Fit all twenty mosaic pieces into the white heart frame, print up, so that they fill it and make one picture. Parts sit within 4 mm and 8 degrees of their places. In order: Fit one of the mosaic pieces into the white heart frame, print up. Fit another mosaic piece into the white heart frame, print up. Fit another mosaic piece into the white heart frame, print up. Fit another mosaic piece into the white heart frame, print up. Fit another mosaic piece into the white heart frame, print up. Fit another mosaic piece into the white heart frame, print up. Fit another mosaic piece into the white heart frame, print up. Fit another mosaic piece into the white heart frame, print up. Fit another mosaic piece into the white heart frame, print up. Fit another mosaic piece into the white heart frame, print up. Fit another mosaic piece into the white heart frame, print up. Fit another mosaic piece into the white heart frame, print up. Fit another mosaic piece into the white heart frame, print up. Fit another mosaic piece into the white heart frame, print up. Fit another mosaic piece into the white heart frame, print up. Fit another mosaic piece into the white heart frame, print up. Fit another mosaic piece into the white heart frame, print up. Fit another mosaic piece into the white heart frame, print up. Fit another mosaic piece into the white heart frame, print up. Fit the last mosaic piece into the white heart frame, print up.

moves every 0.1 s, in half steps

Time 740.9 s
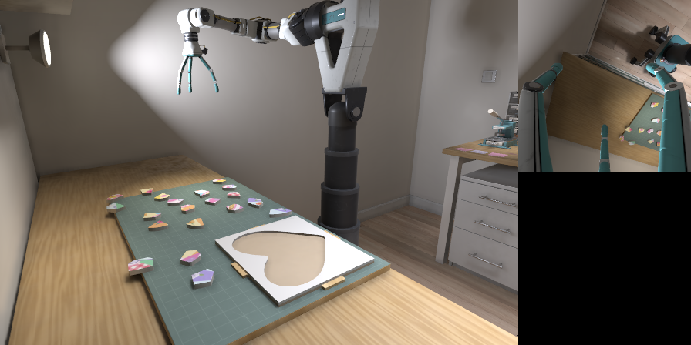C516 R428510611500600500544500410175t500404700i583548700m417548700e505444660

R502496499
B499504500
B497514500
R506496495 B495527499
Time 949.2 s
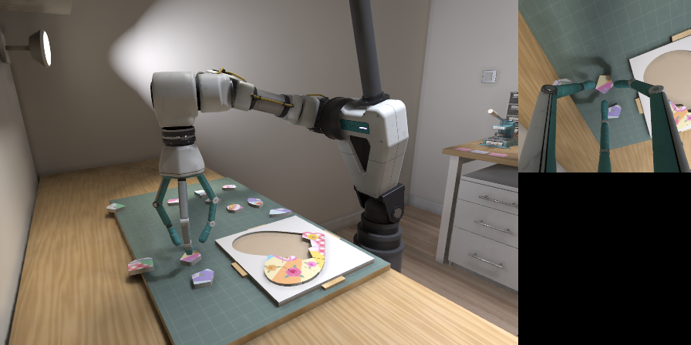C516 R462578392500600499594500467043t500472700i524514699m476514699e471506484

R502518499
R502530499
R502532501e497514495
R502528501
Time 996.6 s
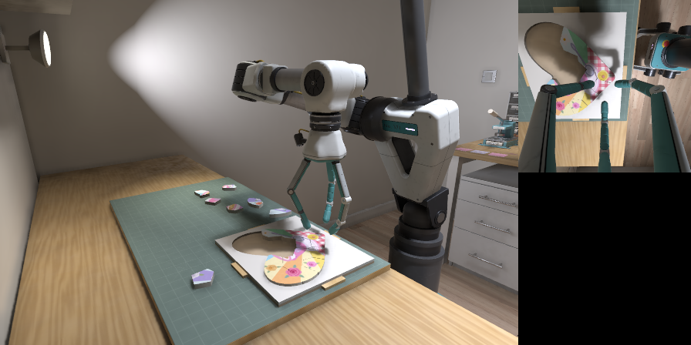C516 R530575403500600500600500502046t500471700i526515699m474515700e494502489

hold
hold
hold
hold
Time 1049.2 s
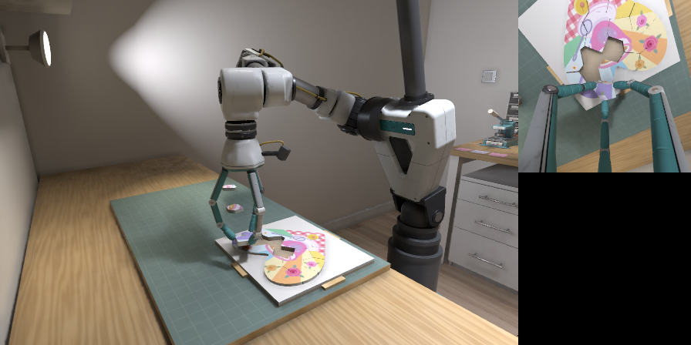C516 R490577397500600498451499413039t500475699i522513699m478514699e497492491

R546516548e492492541
R529512528e492500525
hold
R505504504
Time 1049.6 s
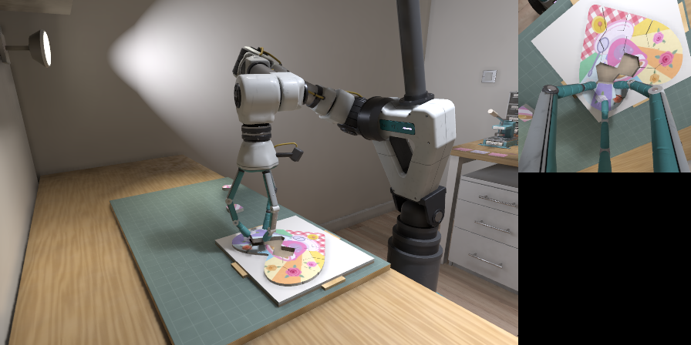C516 R498580405500600498450499413039t500475699i522513699m478514699e496491497

hold
Rt500507498i491493497m509492497
hold
hold
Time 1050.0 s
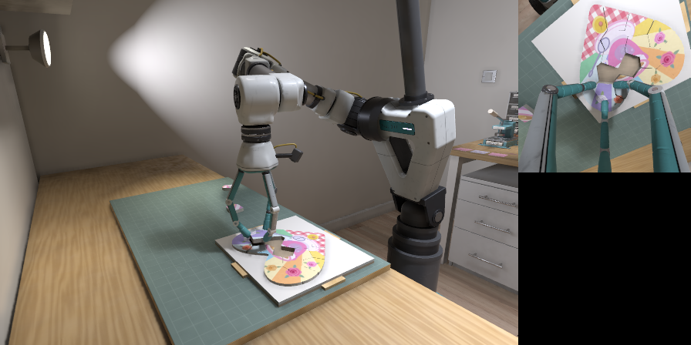C516 R498580405501600499450499413039t500474699i522513699m478513699e496491497

hold
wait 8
R502498499
R501500496502500501500
R501502496
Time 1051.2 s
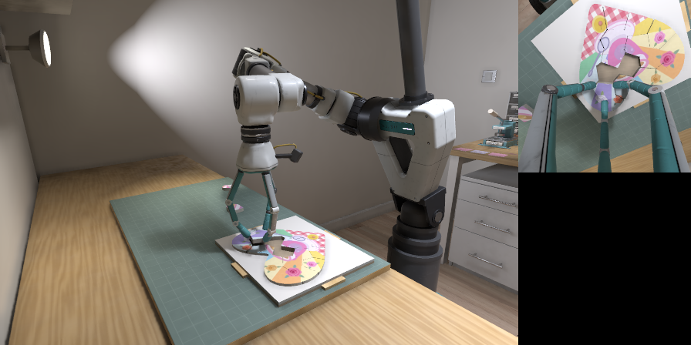C516 R497581405501600499450500413039t500474699i522513699m478513699e496491496

R503504497
R502506499
R502506499
hold
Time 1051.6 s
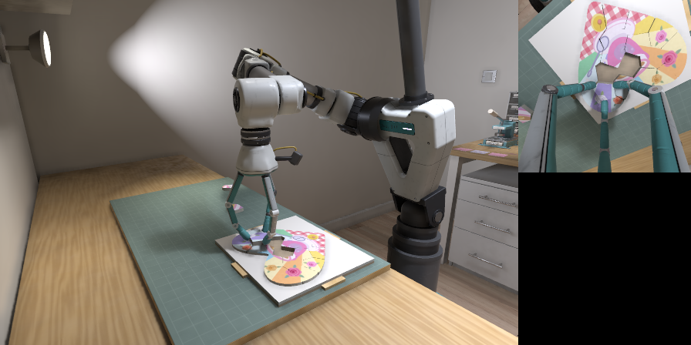C516 R497582405501600500450500413039t500474699i522513699m478513699e496492496

hold
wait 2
Rt500504499i495497499m505496499
Rt500501500i499500500m501500500
Rt500499500i501500500m499500500
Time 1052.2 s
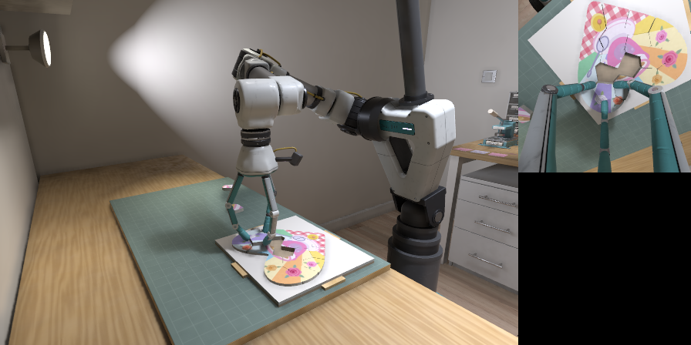C516 R497582405501600500450500413040t500473699i523513699m477514700e496492495

Rt500498500i501501500m499501500
Rt500498500i502501500m498501500
Rt500498500i502501500
Ri502501500m498501500
Rt500499500
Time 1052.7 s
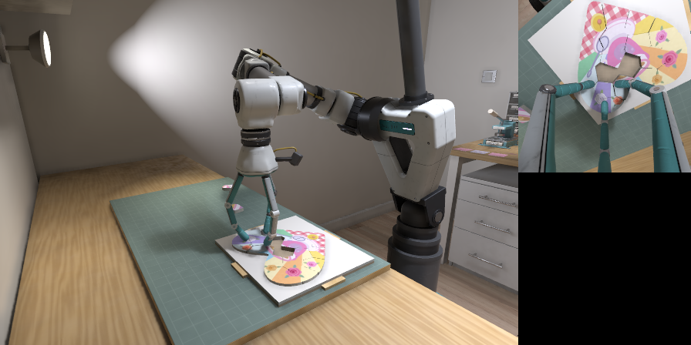C516 R497582405501600500450500413047t500470699i526515699m474515700e496492495

Rt500499500i501501500
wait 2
R502494501i501500500
R501488502
R499480510500502500500
R496474526500504500500t500502500i498499500m502499500
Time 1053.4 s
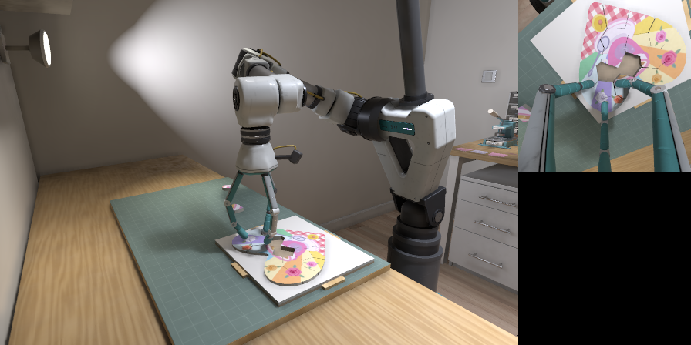C516 R497581405501600500450500414048t500470699i527515699m474515700e496491496

R486470559500510500500t500503500i496498500m505497499
R477472589500514500500t500507498i491495498m510494497e494482588
R469478616500518500500t500501500i499500500m501499500
R466486630502518501500t500498501i502501501m496502501
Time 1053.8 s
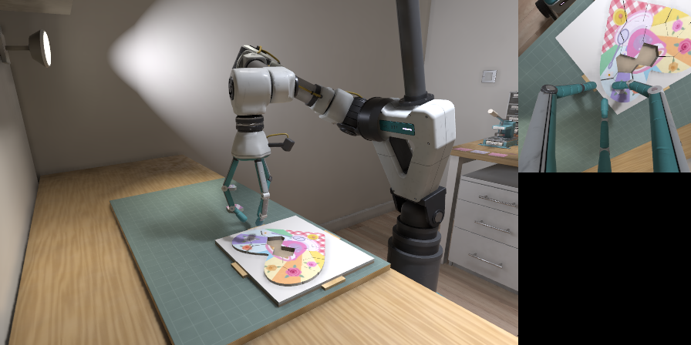C516 R494577416501600499445500417034t500475698i520512698m481511698e495488510

R467494636502520501500e500502630
R466498638502520501500e506508631
R466498638502520501500e511516633
R464498638502520501500e516524631
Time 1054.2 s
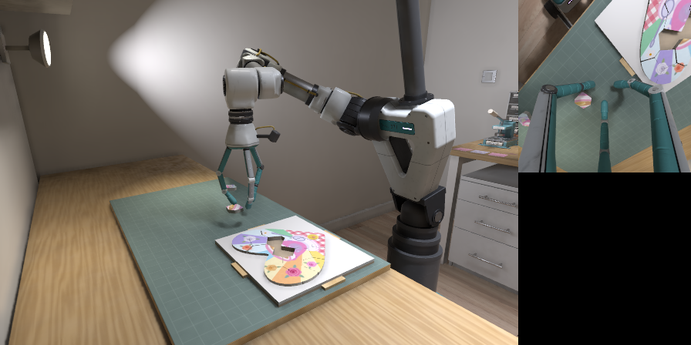C516 R487576443500600499434499425043t500472700i524514700m476514699e496489534

R464498638502520501500e523530628
R464498638502522501500e531532625
R466498638502522501500e537542626
R464498638502520501500e541548619
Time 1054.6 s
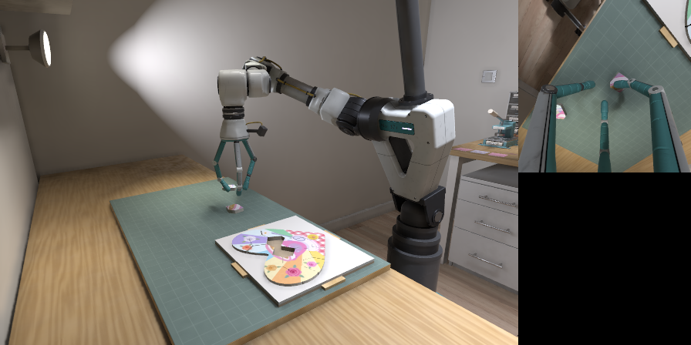C516 R480576468500600499425499434043t500472700i524514700m476514699e502494558

R464502638502520501500e546552615
R465504634502520501500
R468506624502518501500
R473508607502516499500
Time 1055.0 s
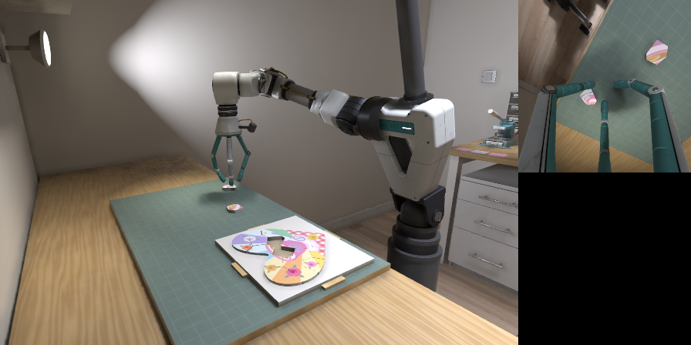C516 R474577492500600499418499443043t500472700i524514700m476514699e510504577

R483506576502512499500
R490504545
R496500520
hold
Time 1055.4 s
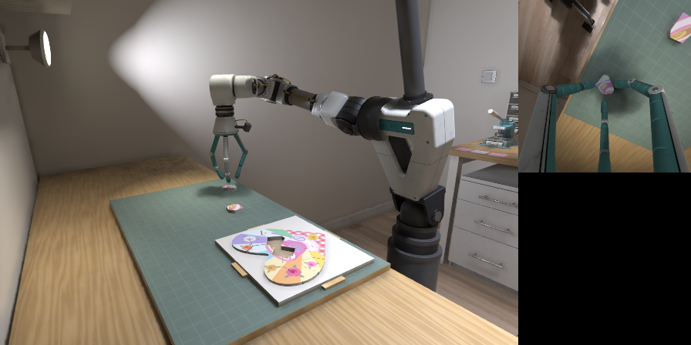C516 R472578502501600499415500448043t500472700i524514700m476514699e515510584

hold
hold
hold
R504508499
R504518499
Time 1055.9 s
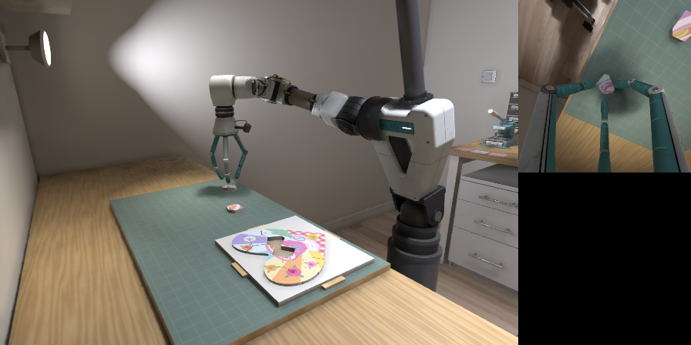C516 R471578503500600500415500448043t500472700i524514700m476514699e514510584

R502528499
R502532499
R502526499e501504502
R502518499e501504502
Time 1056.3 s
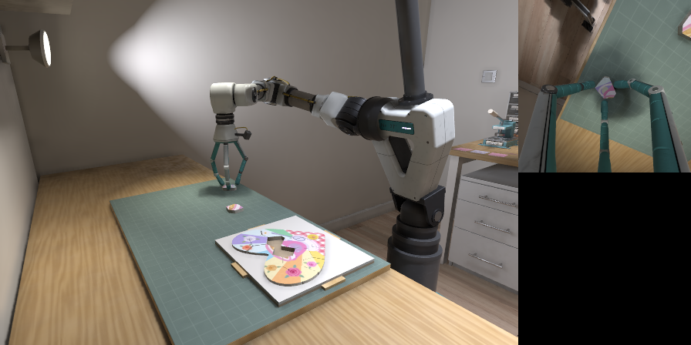C516 R471584503501600500415501448043t500472700i524514700m476514699e514511584

R502510499
hold
hold
hold
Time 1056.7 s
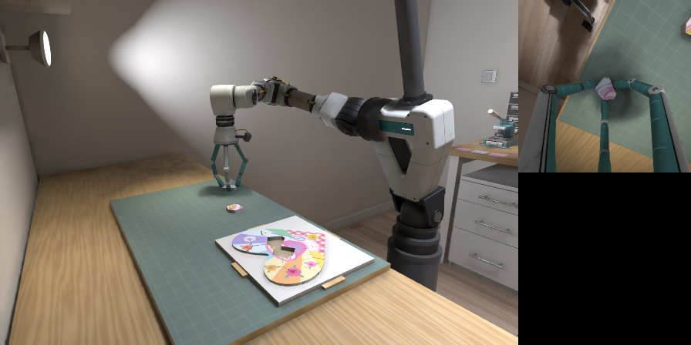C516 R471586503501600500415500448043t500472700i524514700m476514699e514511584

Rt500505500i496497500m504498500
hold
Rt500505500i495498500m504498500
Rt500502499i497499499m502499499
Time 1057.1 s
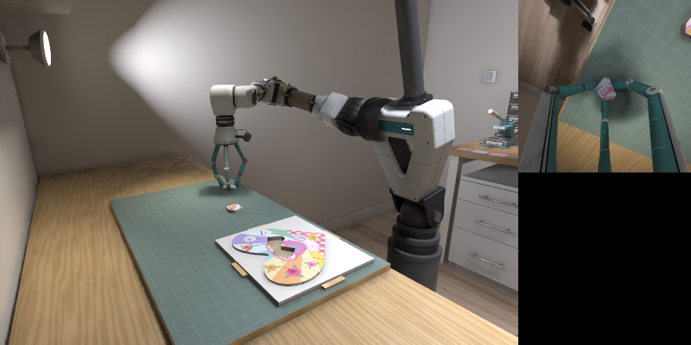C516 R471586503500600500415500448036t500476700i521512700m478513699e514511584

Rt500506498i492496497m507496498
Rt500508497i489493496m511494496
Rt500508498m511494497
hold
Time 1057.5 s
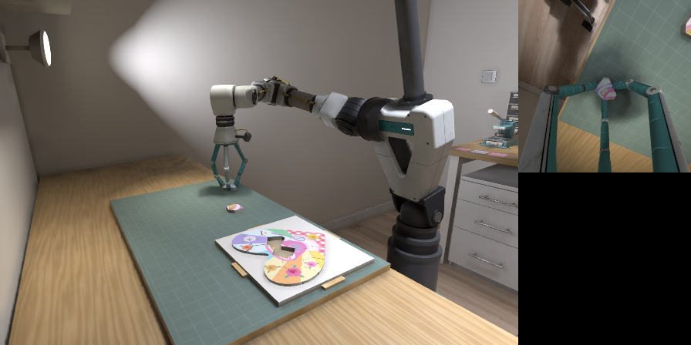C516 R471586503501600500415500448034t500477699i520511699m479512699e514511584

hold
R502490499
R503480497
R508468488499496502500
R513460472499490502500
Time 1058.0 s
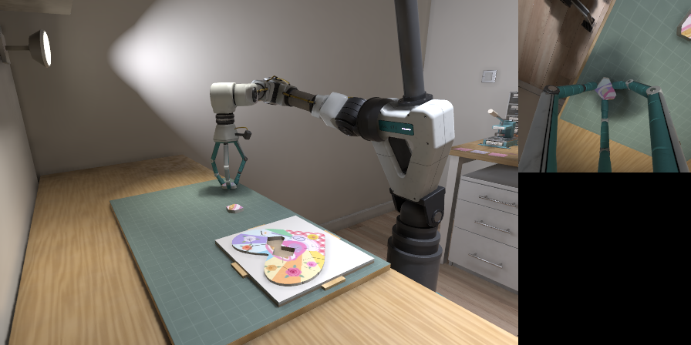C516 R471584502500600500415500448034t500477699i520511699m479512699e514511584

R524456441500478500500
R534458408500466500500e465446437
R543470381500454500500e456438418
R549480367500448500500
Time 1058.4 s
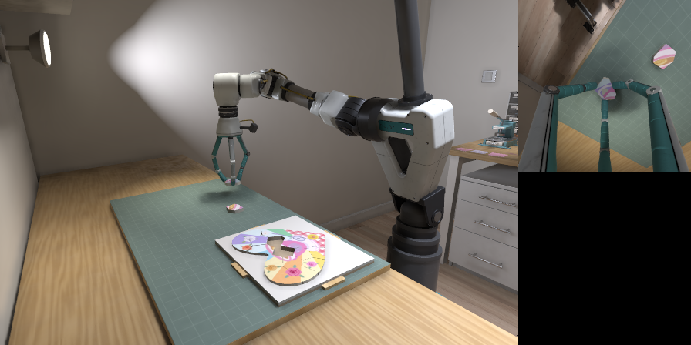C516 R475577491500600500423500436034t500477699i520511699m479512699e509502574

R553490361500446500500
R554496358500446500500e452460385
R554498358498446499500e457466380
R554498360498444499500e463472376
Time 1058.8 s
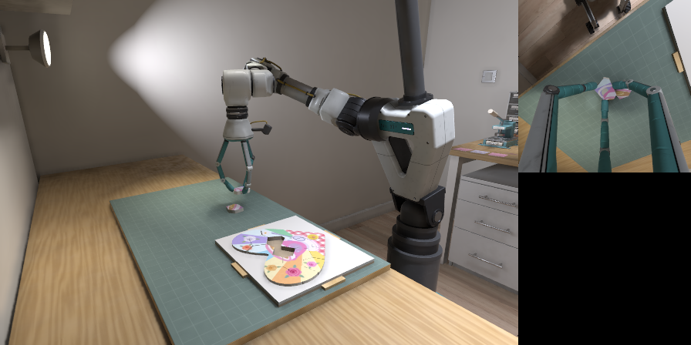C516 R485576464500600501452500412034t500477699i520511699m479512699e500493553

R552498359498444499500i490495497m509493497e468480373
R552498359498446499500e473488370
R554500360498446499500e479494370
R554500360498446501500e485502366
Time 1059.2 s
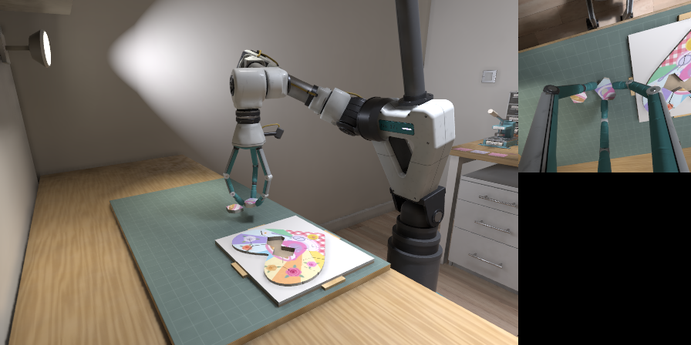C516 R492576442500600501479500402034t500477699i520512699m479512699e495489529

R554506360498446501500e490510367
R553512361498446499500e495518367
R548516372498450499500e503524375
R542518390498456499500e504524397
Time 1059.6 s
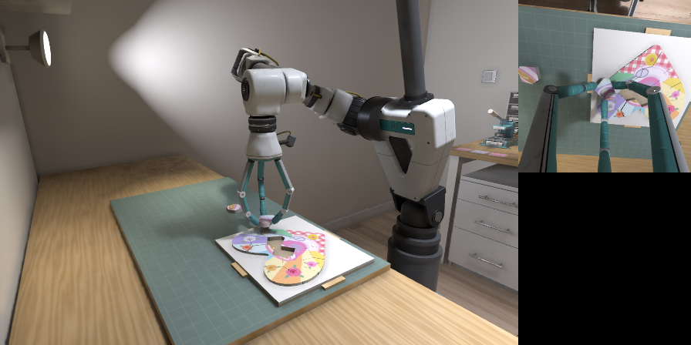C516 R501578415500600500516500401034t500477699i520512699m479512699e494491505

R530516421498470501500
R518512453498482501500
R508504480
hold
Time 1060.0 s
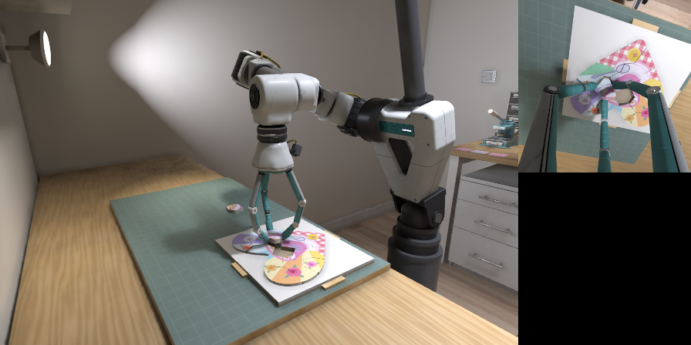C516 R505580404500600499530500405034t500477699i520512699m479512699e495493495

R502500499i491493497m510494497
hold
hold
hold
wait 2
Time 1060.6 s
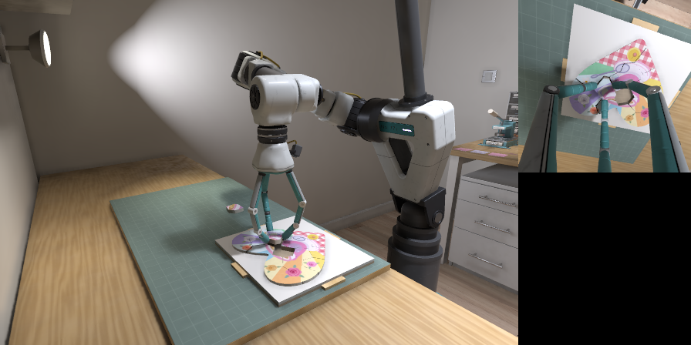C516 R505581404500600499530499405034t500477699i520511699m479512699e495494495

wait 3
R502500499
R502502499501502498500
R502504499
R502504499
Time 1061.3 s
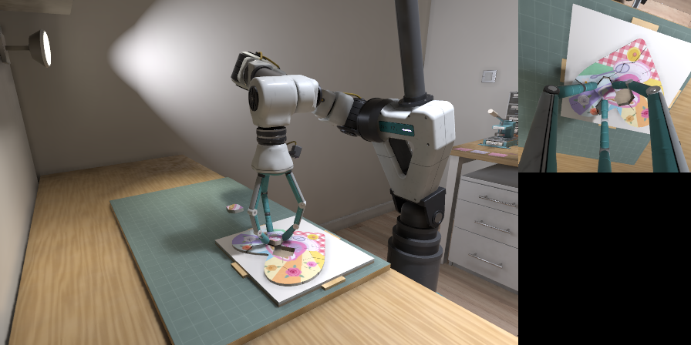C516 R505581404501600499529499404034t500477699i520511699m479512699e495494495

R502504499
hold
hold
Ri490495497
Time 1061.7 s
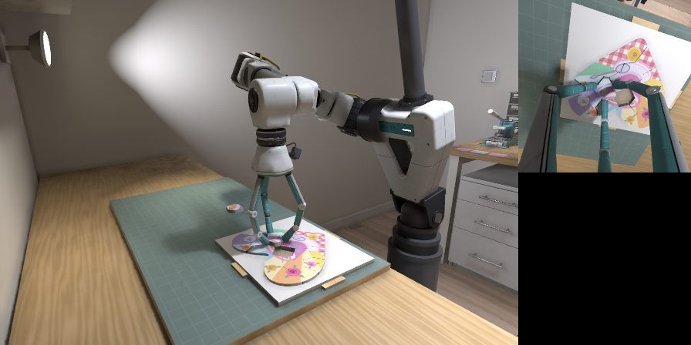C516 R505582404501600499529499404034t500477699i520511699m479512699e495495494

R502498501
Rt500506499i492496498m508495498
Rt500502499i497498499m503498499
Rt500499500i501500500m499500500
R502498499t500499500i501500500m499501500
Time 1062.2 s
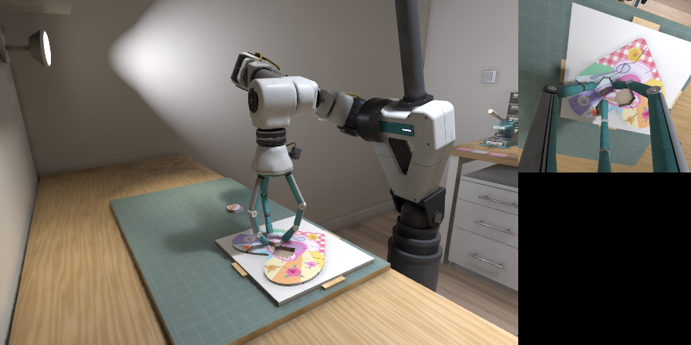C516 R505582404501600499529499404035t500476699i520512699m478512699e495495495

Rt500498500i502501500m499501500
Rt500498500i502501500m498501500
Rt500498500
Rt500498500i502501500
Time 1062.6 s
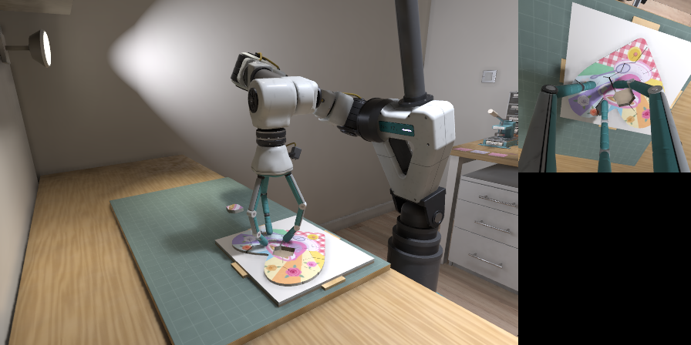C516 R505582404501600499529499404042t500473699i523513699m476514699e495495494

hold
hold
Ri501501500
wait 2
R502494499
R502488501
R497480510500502500500
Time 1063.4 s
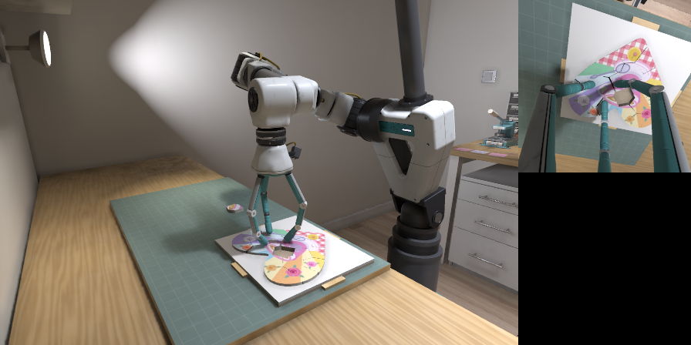C516 R505581404501600499529499404044t500472699i525514699m476514699e495494495

R490474524500506500500t500498500i501501500m498501500
R476470551500516500500e496482553
R464472577502524501500
R453480599502530501500
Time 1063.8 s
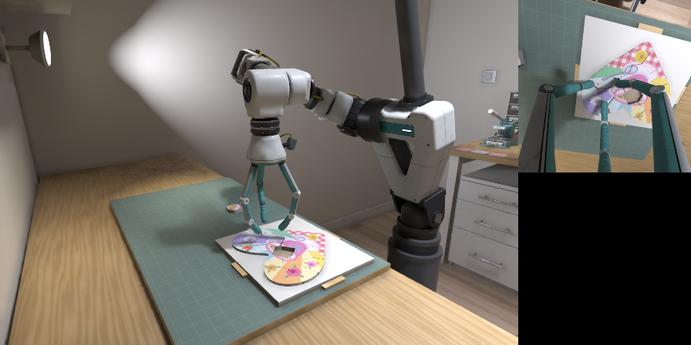C516 R501577411501600499522499402047t500470699i526515699m474515699e494491503

R447488611502534501500
R443494617500536500500e495500618
R443498618502536501500
R445500619502536501500
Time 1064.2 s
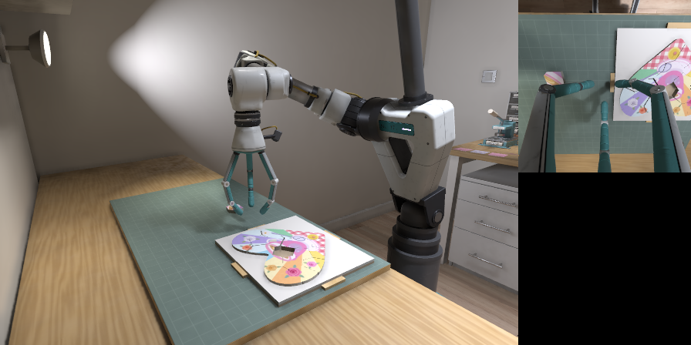C516 R492576429500600499503499400047t500470699i526515699m474515699e494491523

R447506618502536501500
R448508608502534501500e511520602
R457506593502530501500e512518583
R472504565502520501500e510512555
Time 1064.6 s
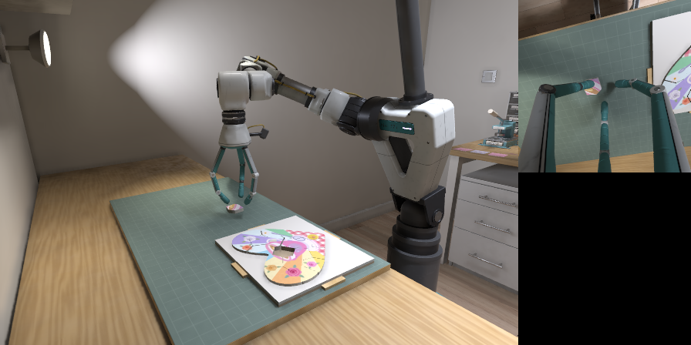C516 R482577451500600499480500402047t500470699i526515699m474515699e496494542

R483504536502512501500
R493502517
hold
hold
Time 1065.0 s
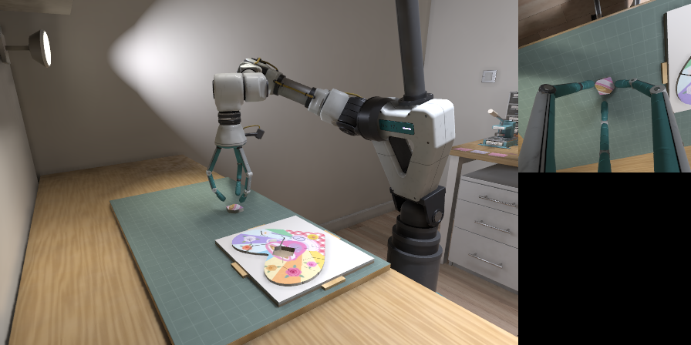C516 R480578456500600500475500403047t500470699i526515699m474515699e497495546

hold
hold
R502508499
R502520499
R502530499
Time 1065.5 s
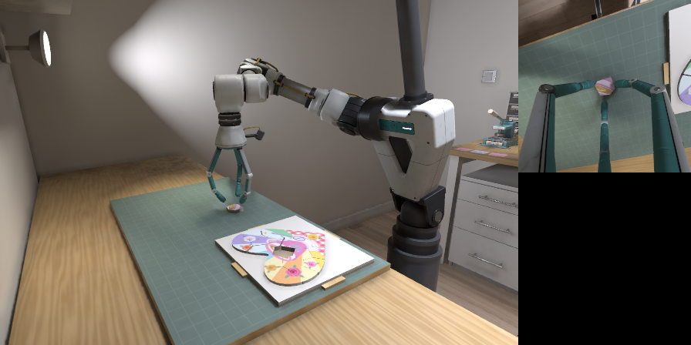C516 R480580456500600500475500403047t500470699i526515699m474515699e496495546

R502532499
R504526499
R502518499
R502510499
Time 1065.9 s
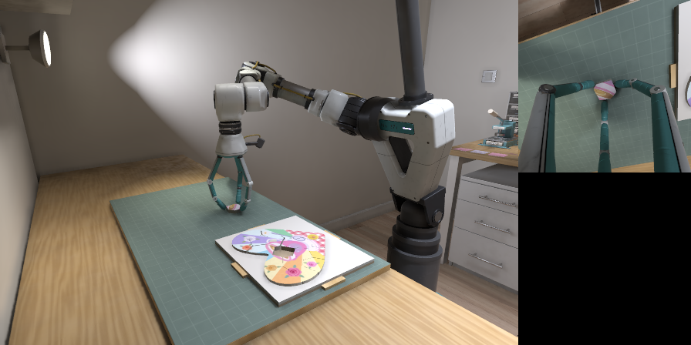C516 R480584456500600500475500403047t500470699i526515699m474515699e495498546

hold
hold
hold
Rt500504500i496497500m504498500
hold
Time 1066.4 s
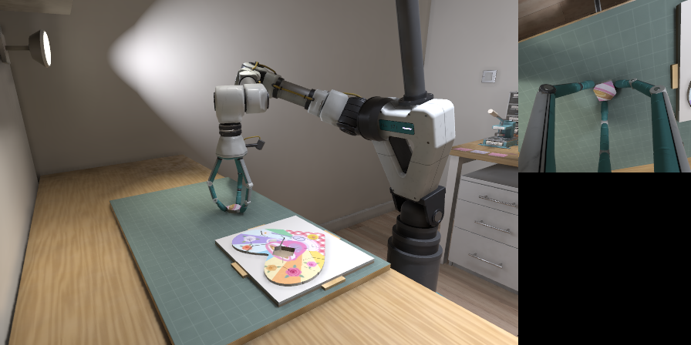C516 R480586456500600500475500403045t500471699i525515699m475514699e495498546

Rt500504500i496497500m504498500
Rt500500501i499500500m501500500
Rt500504499i494497498m506497498
Rt500508498i489494497m510494497
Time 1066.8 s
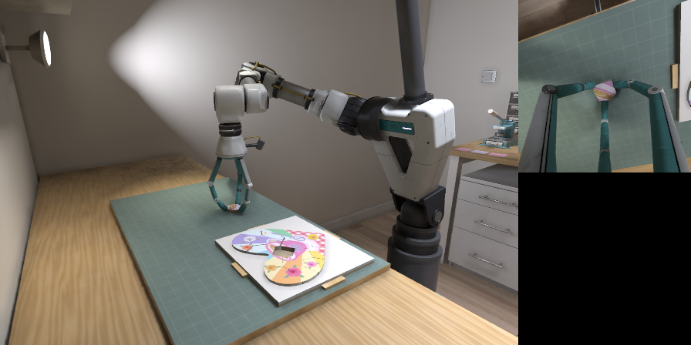C516 R480585456500600500475500403039t500474699i522513699m477513699e495498546

hold
hold
R502490499
R503482497i491494497
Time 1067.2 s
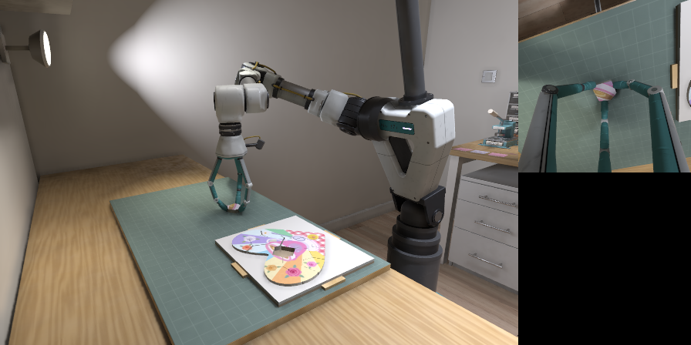C516 R480585456500600500475500403039t500474699i522513699m477513699e495498546

R507468490499498502500t500507498
R513460477500494500500
R528456448500486500500e498474453
R541460421500478500500e494470429
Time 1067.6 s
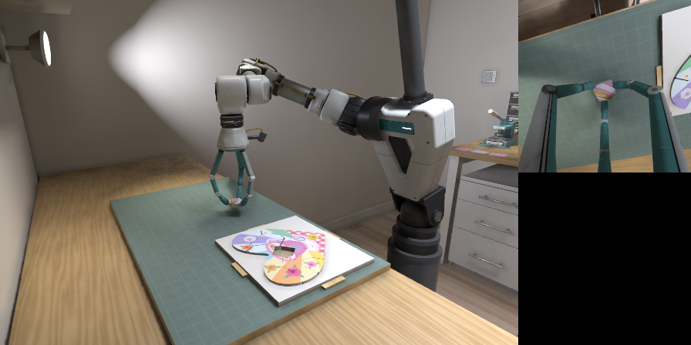C516 R482579451500600500480500402038t500474699i522513699m477513699e495495542

R553470397500470500500e491474405
R558480386500468500500e491482393
R560492380500466500500e493490387
R562494379498466499500e495498388
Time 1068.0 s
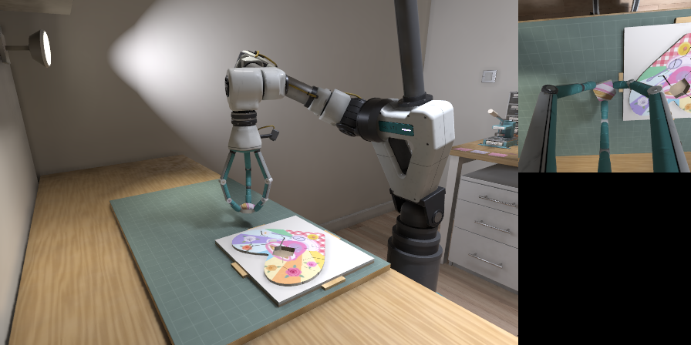C516 R491576431500600501499501400038t500474699i522513699m477513699e494491524

R564498380498466499500e498502382
R562500381498464499500e504506384
R560508380498464499500
R559514382498466499500
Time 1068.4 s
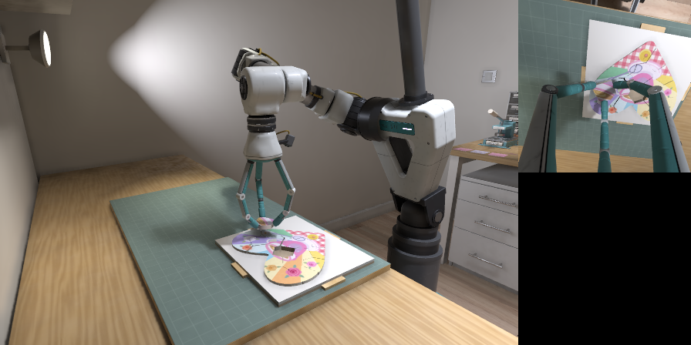C516 R500576412501600500518500402038t500474699i522513699m477513699e495491503

R556514392498470501500e519520391
R550516405499474502500
R535516433499480502500
R521512460498488499500
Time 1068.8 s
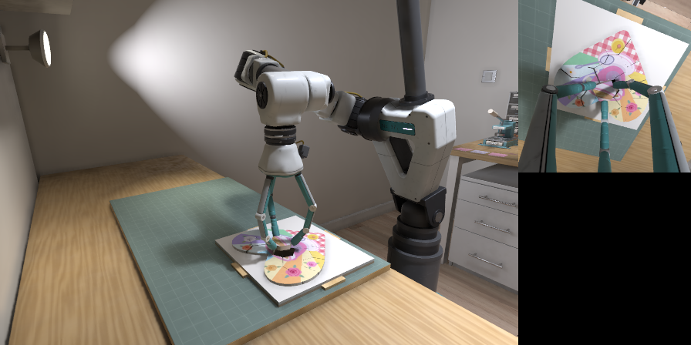C516 R509579395500600501534501406038t500474699i522513699m477513699e498494485

R512506483498494499500
hold
hold
hold
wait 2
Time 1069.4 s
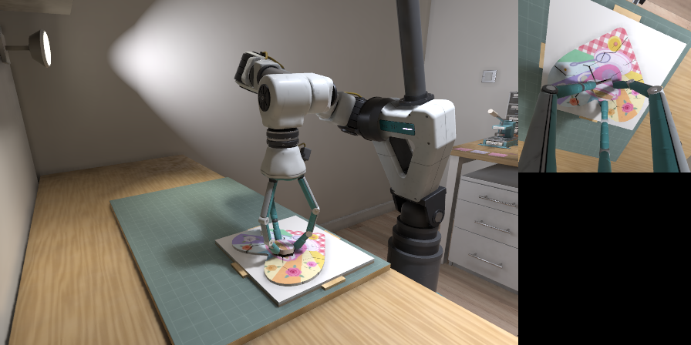C516 R510580393500600500537500407038t500474699i522513699m477513699e498495484

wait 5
R502502499
R502504501
R502506501
R502504501i492493497
